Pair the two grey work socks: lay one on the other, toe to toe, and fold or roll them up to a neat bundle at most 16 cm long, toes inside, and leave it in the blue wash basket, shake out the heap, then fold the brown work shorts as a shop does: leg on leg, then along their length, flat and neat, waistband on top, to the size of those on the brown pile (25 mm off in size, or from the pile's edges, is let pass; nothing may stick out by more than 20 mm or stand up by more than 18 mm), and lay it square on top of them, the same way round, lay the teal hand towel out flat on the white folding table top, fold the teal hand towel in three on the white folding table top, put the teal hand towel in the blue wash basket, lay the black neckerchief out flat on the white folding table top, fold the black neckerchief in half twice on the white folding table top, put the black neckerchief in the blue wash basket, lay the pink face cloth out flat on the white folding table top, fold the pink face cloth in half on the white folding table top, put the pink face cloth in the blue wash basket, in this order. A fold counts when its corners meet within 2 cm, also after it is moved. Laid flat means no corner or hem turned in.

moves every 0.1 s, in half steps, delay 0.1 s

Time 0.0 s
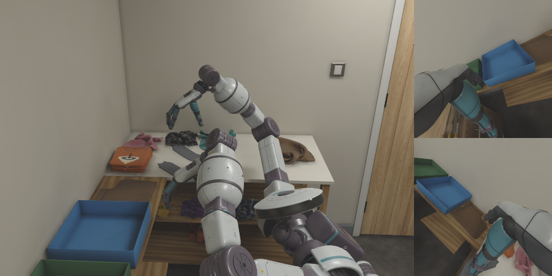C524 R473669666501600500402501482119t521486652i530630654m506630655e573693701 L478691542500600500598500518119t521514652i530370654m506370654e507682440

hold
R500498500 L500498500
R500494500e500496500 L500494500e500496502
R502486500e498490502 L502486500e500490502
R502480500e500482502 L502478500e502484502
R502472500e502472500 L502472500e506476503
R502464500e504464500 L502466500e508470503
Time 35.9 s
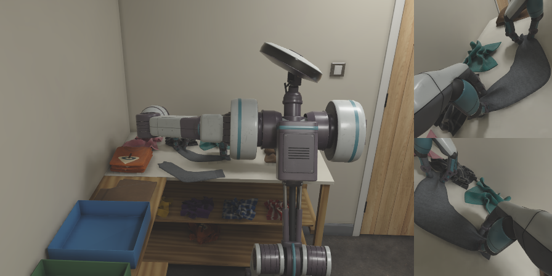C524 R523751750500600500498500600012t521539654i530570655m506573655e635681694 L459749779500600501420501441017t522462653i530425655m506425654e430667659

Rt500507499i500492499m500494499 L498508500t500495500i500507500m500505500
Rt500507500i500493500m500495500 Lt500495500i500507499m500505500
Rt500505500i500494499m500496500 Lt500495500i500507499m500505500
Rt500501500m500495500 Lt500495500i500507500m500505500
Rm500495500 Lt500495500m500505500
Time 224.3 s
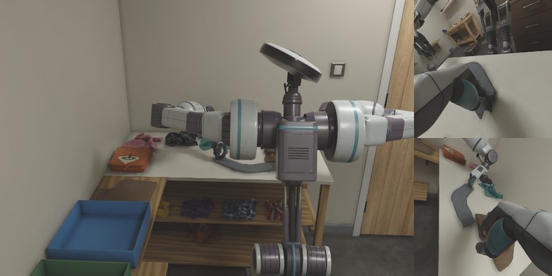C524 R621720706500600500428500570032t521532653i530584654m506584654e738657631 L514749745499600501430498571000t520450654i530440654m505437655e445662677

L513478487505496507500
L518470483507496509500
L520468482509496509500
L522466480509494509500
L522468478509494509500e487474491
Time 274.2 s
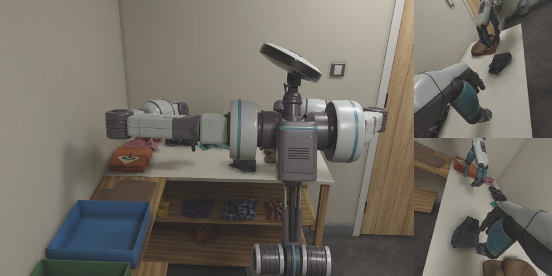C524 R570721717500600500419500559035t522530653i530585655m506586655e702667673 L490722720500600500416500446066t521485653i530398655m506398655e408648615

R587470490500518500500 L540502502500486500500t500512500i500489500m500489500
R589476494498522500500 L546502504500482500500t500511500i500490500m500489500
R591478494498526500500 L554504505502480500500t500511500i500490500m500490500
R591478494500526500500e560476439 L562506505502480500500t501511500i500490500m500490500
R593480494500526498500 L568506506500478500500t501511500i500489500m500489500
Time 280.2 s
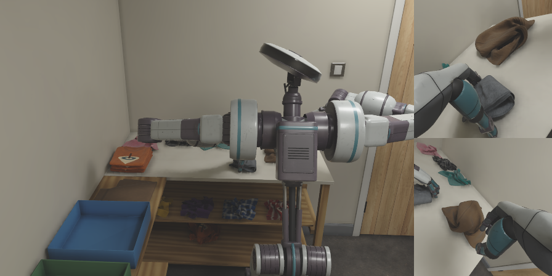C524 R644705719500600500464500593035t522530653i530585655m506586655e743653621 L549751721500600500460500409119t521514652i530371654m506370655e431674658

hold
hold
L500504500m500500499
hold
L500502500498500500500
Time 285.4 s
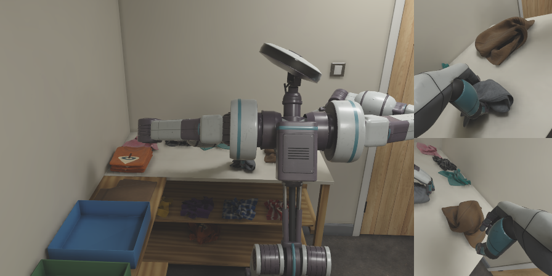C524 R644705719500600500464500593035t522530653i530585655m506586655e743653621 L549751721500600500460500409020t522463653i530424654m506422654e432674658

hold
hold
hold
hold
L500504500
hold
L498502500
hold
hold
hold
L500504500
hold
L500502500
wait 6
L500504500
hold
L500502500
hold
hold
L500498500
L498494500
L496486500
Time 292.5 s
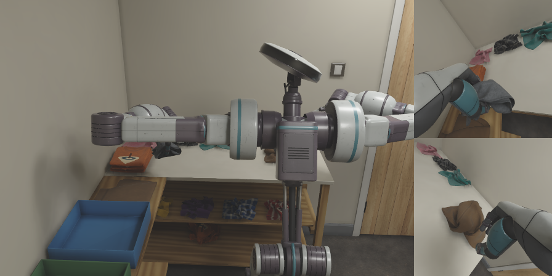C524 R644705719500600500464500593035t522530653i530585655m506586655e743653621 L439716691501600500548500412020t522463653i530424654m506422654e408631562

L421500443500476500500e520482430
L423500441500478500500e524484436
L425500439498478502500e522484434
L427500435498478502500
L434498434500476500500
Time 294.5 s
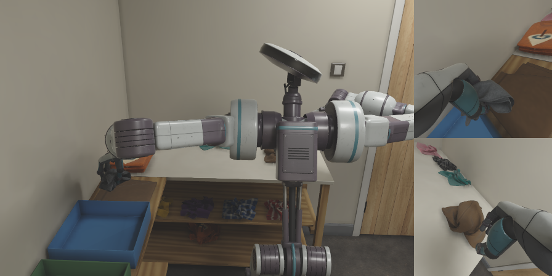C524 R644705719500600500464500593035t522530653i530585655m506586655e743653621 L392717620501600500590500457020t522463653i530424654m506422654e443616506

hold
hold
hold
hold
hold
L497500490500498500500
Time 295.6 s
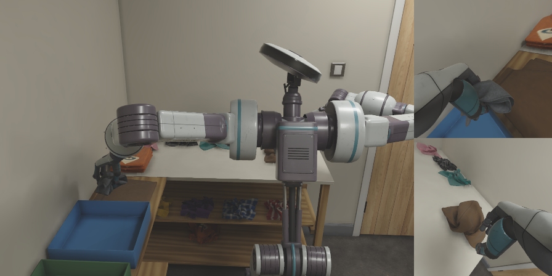C524 R644705719500600500464500593035t522530653i530585655m506586655e743653621 L389717611499600498592500462020t522463653i530424654m506422654e445599511

L485506448496492502500e507384575
L481506442496490502500e506404571
L481508438494488501500e504426563
L479510438494488501500e504446551
L481512438494488503500e503466536
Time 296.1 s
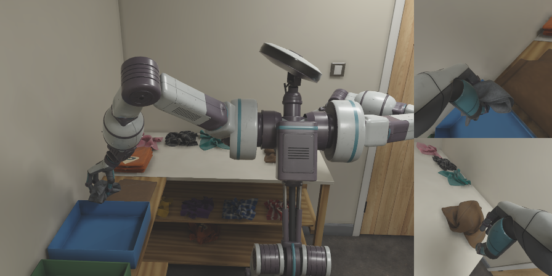C524 R644705719500600500464500593035t522530653i530585655m506586655e743653621 L384719596498600493595500470020t522463653i530424654m506422654e447577527

L481514438496488504500e502482518
L481518438496488502500e500496504
L481524438496488500500e497510492
L481528440498488500500e495520484
L481532442498488502500e491518491
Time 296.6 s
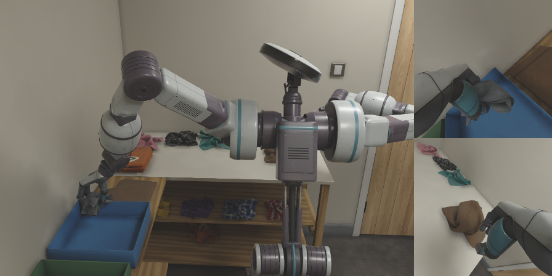C524 R644705719500600500464500593035t522530653i530585655m506586655e743653621 L379725580498599490598500481020t522463653i530424654m506422654e447576528

L485536442496488502500e483510513
L487538445498488502500e478506524
L487538445500490502500e481510514
L487538445502492502500e486520495
L489538447502494504500e489526489
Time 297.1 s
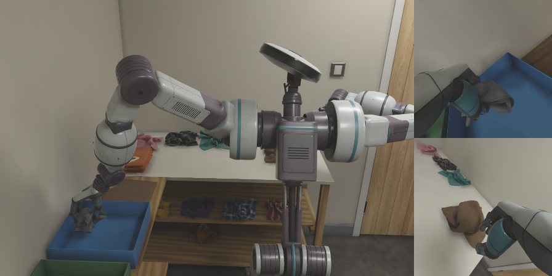C524 R644705719500600500464500593035t522530653i530585655m506586655e743653621 L376734565498599489599501490020t522463653i530424654m506422654e442580529

L492538453504496504500e489526489
L493532461504496502500e489524491
L497526472502496502500e493522485
L498518482
L499508492
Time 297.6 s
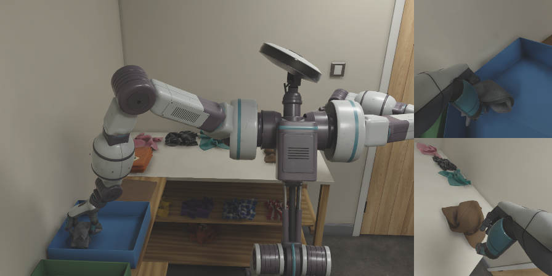C524 R644705719500600500464500593035t522530653i530585655m506586655e743653621 L374742556496600491600504493020t522463653i530424654m506422654e440586526

hold
hold
hold
hold
hold
hold
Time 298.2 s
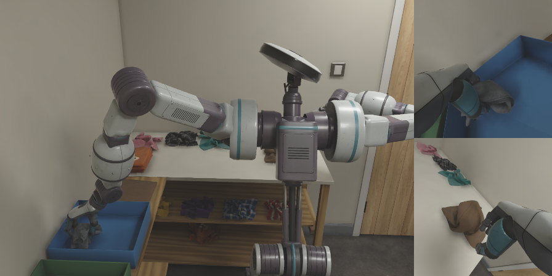C524 R644705719500600500464500593035t522530653i530585655m506586655e743653621 L374743556496599491600504493020t522463653i530424654m506422654e440586526

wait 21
L498502496502500500500
L499504492
L497506486502500500500
L498506482502500500500
L496508478504500502500e510512477
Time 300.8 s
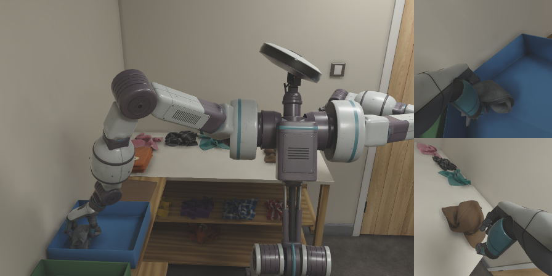C524 R644705719500600500464500593035t522530653i530585655m506586655e743653621 L374744554496600492600504493020t522463653i530424654m506422654e442588522

L494508475504500502500e510514479
L494510473504500502500e508514481
L494512475504500500500e508514483
L496512478504500500500e508514481
L496510482
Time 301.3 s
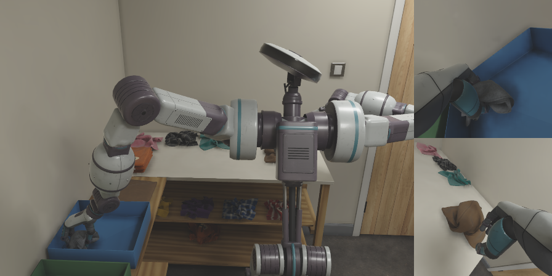C524 R644705719500600500464500593035t522530653i530585655m506586655e743653621 L372747547494600496600505493020t522463653i530424654m506422654e444592517

L497508486502500500500
L499504490
L498502496
hold
hold
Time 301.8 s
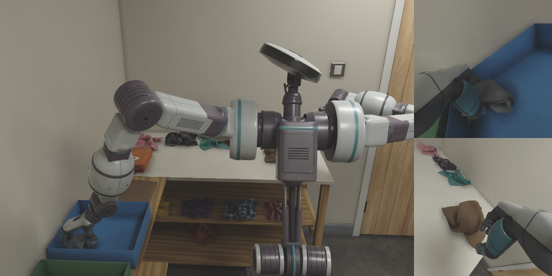C524 R644705719500600500464500593035t522530653i530585655m506586655e743653621 L372748545494600497600505493020t522463653i530424654m506422654e445594515

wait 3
L500502500
L500504500
L500506498
L498508498
L498508500
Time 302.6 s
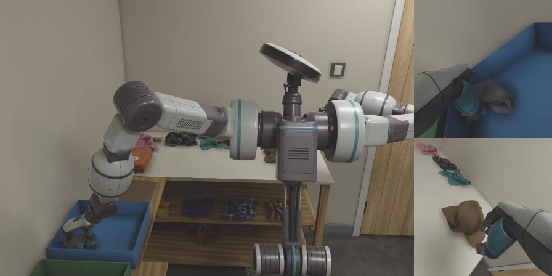C524 R644705719500600500464500593035t522530653i530585655m506586655e743653621 L372749545494600497600505493020t522463653i530424654m506422654e444595514

L500506500
L502504500
L500504500
hold
L500500500
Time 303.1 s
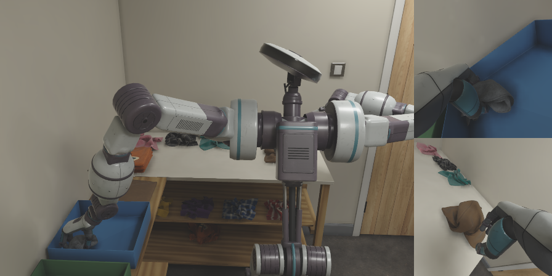C524 R644705719500600500464500593035t522530653i530585655m506586655e743653621 L372750545494600497600505493020t522463653i530424654m506422654e444596514

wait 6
Lt500501500i500498500m500499500
Lt499511501i500487501m500488501
Lt499525501i500473501m500474501
Lt500529500i500469500m500471500
Lt500526499m500481499
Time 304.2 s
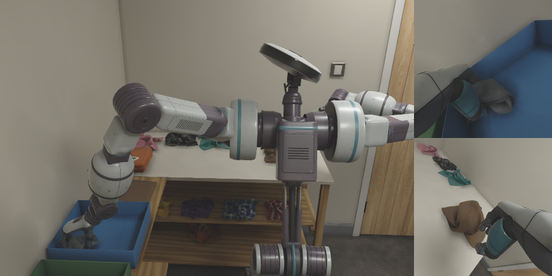C524 R644705719500600500464500593035t522530653i530585655m506586655e743653621 L372750545494600497600505493054t521478654i530405656m506403656e444595514

Lt501518498m500491499
Lt501512499
Lt501507499
Lt500503500
Lt500499500
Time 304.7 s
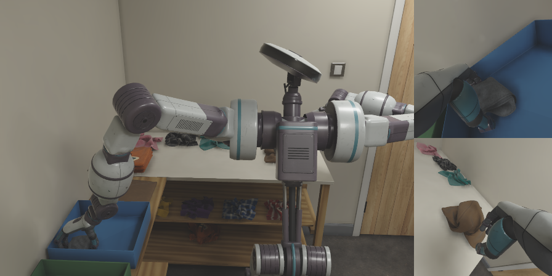C524 R644705719500600500464500593035t522530653i530585655m506586655e743653621 L372750545495600497600505493093t522502652i530390655m506389655e444596514

Lt500497500
L502498500t500496500
Lt500495501
Lt499496501
Lt499496501
L500498498
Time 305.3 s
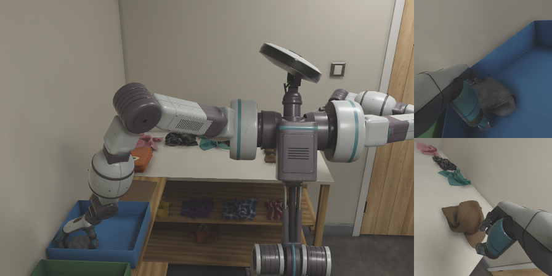C524 R644705719500600500464500593035t522530653i530585655m506586655e743653621 L372750545494600497600505493087t521496653i530390655m506389655e444595514

hold
L502498500t500499500
hold
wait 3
L502498500
hold
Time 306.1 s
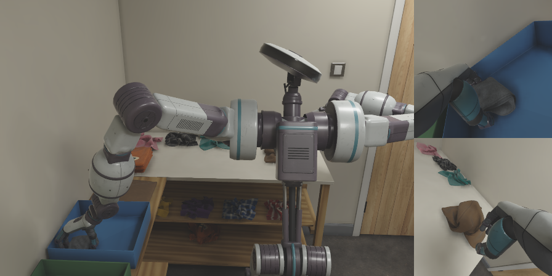C524 R644705719500600500464500593035t522530653i530585655m506586655e743653621 L372749545494600497600505493085t521494653i530390655m506389655e445595514

hold
hold
L500500498
hold
hold
hold
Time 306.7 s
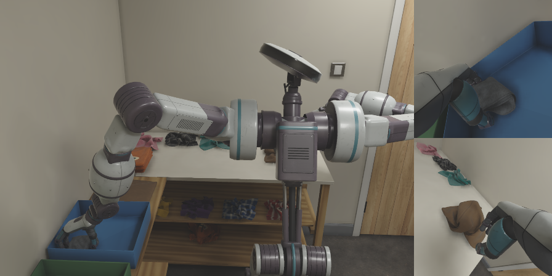C524 R644705719500600500464500593035t522530653i530585655m506586655e743653621 L373749545494600497600505493085t521494653i530390655m506389655e445595514

L500494502t500502500i500498500m500499500
L498488502500500504500t500503500i500497500m500497500
L496480502499500508500e510490495
L496474502499500510500e510486499
L498466502497500508500e507474511
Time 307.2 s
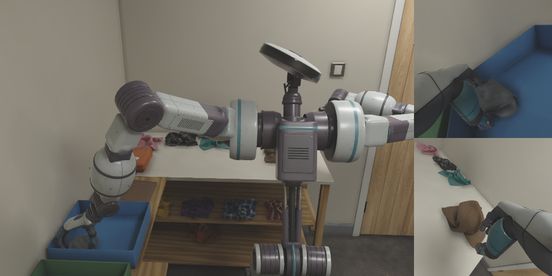C524 R644705719500600500464500593035t522530653i530585655m506586655e743653621 L372745545490599496599510493090t521497653i530387655m506387655e447593514

L500464502495500506500e504464520
L500462500494500503500e503458528
L502462502494500503500e503458532
L502462502494500501500e503456536
L504462502494502499500e500454540
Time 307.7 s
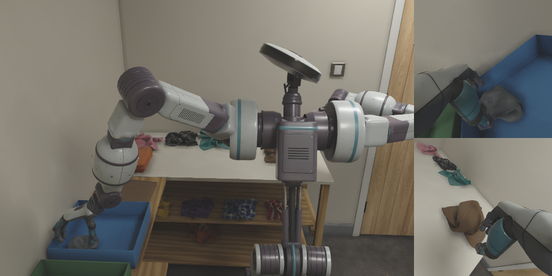C524 R644705719500600500464500593035t522530653i530585655m506586655e743653622 L372735545486599491599513493090t521497653i530387655m506386655e448582521

L508464505494506497500e502452544
L511466507494508495500e502452548
L513470507494508495500e502456546
L513474507496508496500e502462542
L514482505496506496500e503472534
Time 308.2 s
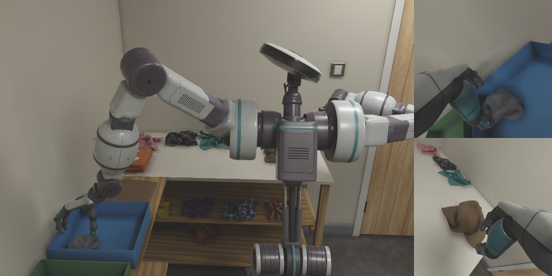C524 R644705719500600500464500593035t522530653i530585655m506586655e743653621 L374727547488599487599510486090t521497653i530387655m506386655e448571532

L510488505e502480526
L504492502
L502498500500502500500
L500500500
hold
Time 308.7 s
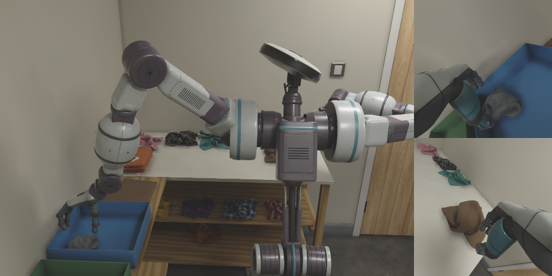C524 R644705719500600500464500593035t522530653i530585655m506586655e743653622 L376725547489598486598509484090t521497653i530387655m506386655e448568535

hold
hold
L503496510t500498500i500503500m500503500
L506492525500504498500t500494500i500506500m500507500
L512488541498508498500t500491500i500509500m500510500
L515486554498510498500t500489500i500510500m500511500
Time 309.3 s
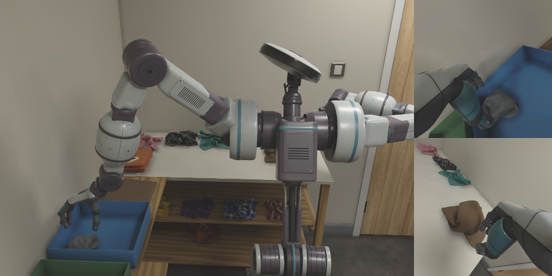C524 R644705719500600500464500593035t522530653i530585655m506586655e743653622 L377723551490599486598508482079t521492653i530393655m506393655e449566538

L518484568498512496500t500490500i500511500m500511500e496476548
L519484576498512496500t500491500i500511500m500511500e495474554
L521486580500512496500t500491500i500511500m500511500e493478552
L521490582503512494500t500491500i500505500m500505500e494484542
L519494582503512494500t500492500i500505500m500504500e494488540
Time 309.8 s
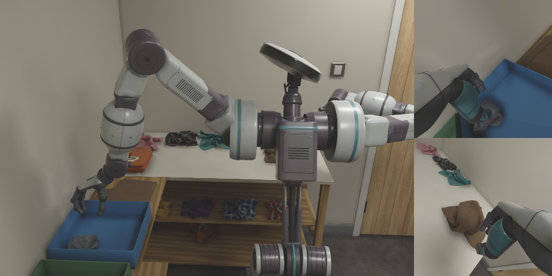C524 R644705719500600500464500593035t522530653i530585655m506586655e743653622 L382719571492599487596504471048t521477654i530409655m506409655e447560551

L519496582503512494500t500495499i500506499m500504499e494490540
L519496582503512494500t500501500i500502500m500502500e495492538
L519494582505512494500t500499500e495490536
L519494582505512494500e495492536
L521492580505510494500t500499500
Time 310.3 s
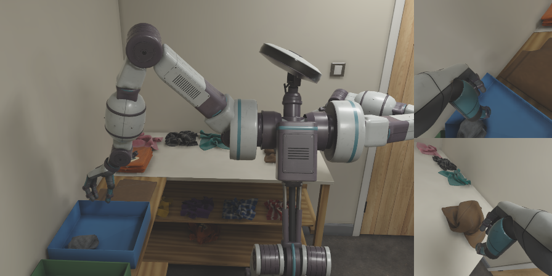C524 R644705719500600500464500593035t522530653i530585655m506586655e743653622 L387718592495599489592501461041t521473653i530412655m506412655e446558562

L523490578507508495500
L523488576508508497500
L524486570508508497500
L521488560506508497500e503492516
L516490546
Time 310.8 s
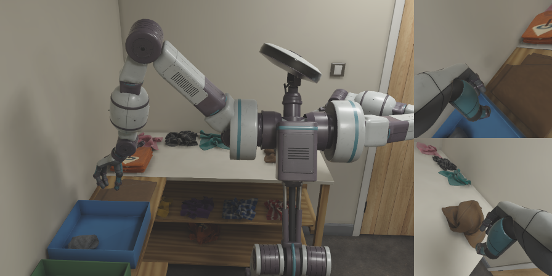C524 R644705719500600500464500593035t522530653i530585655m506586655e743653622 L392715611498600495589500455041t521473653i530412655m506412655e446556568

L511494533504504498500
L507496517
L502498504
hold
hold
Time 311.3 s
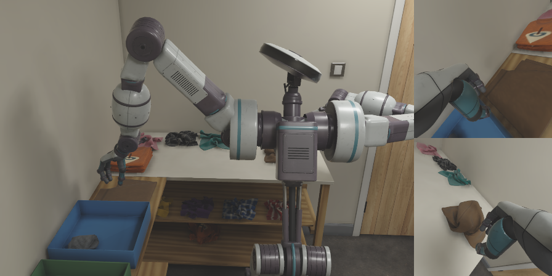C524 R644705719500600500464500593035t522530653i530585655m506586655e743653621 L394714616498600497588500453041t521473653i530412655m506412655e446555569

hold
Le499504484
Le499510468
Le498512460
Le498514458
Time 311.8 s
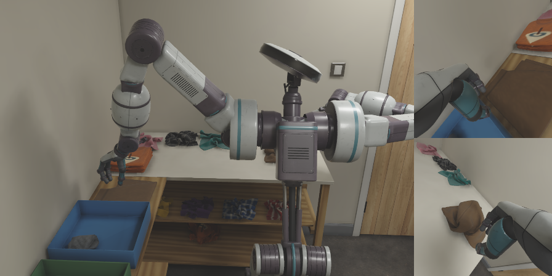C524 R644705719500600500464500593035t522530653i530585655m506586655e743653621 L394714616499600497588500453041t521473653i530412655m506412655e446557564

Le498516458
Le498516458
Le498518458
Le498518456
L498498498e500520456
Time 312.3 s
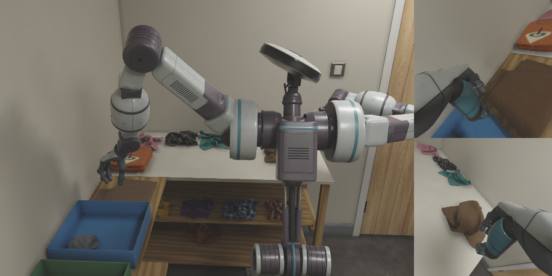C524 R644705719500600500464500593035t522530653i530585655m506586655e743653621 L394714616499600497588500453041t521473653i530412655m506412655e445561553

Le500522454
Le498526454
Le498528454
Le498530454
Le500532452
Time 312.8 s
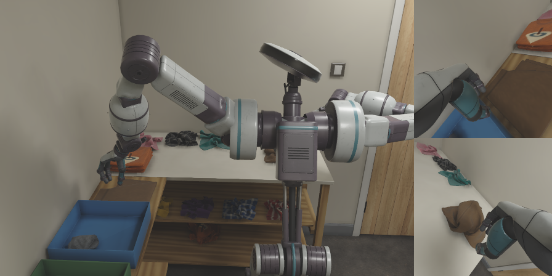C524 R644705719500600500464500593035t522530653i530585655m506586655e743653621 L394714616499600497588500453041t521473653i530412655m506412655e445568541

Le500536450
Le500538450
Le500540450
L503498508e497534466
L508498523500502500500e491518491
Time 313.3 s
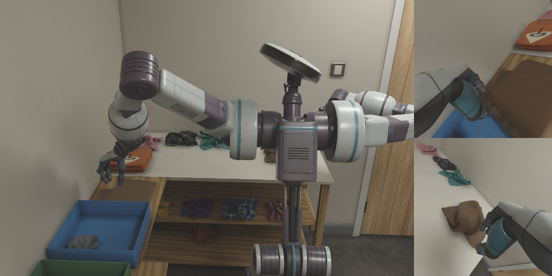C524 R644705719500600500464500593035t522530653i530585655m506586655e743653621 L394714616499600497588500453041t521473653i530412655m506412655e445577529

L516498544500506500500e483508515
L525498562500510500500
L533496577500512500500
L540494588502514498500
L544492594502514498500
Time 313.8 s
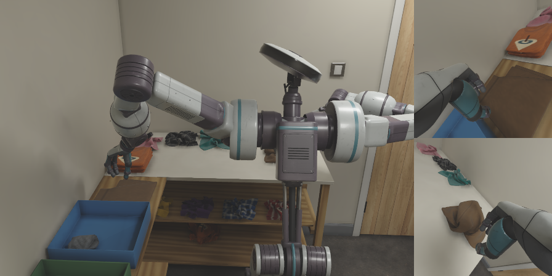C524 R644705719500600500464500593035t522530653i530585655m506586655e743653622 L401712633499600498584500446041t521473653i530412655m506412655e438579536

L546494596502514498500
L548496595502514498500
L550496593502514498500
L550494591502514500500
L552494591502514500500
